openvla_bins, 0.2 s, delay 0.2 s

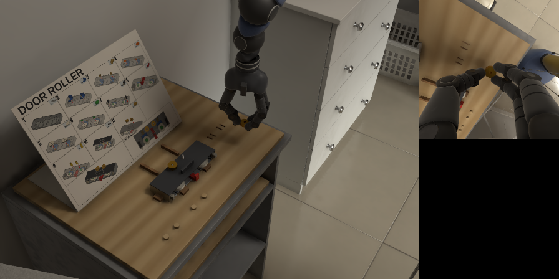R 94 -54 1392, 0 73 69, 98 14 -15, 13, tips 0 -19 177, 15 18 178, -15 15 178. Base. Camera 1023, 0 -72 -69

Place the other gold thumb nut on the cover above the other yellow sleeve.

106 135 117 128 85 88 0 128 128 128 128 128 128 128 128 128 128 128 128
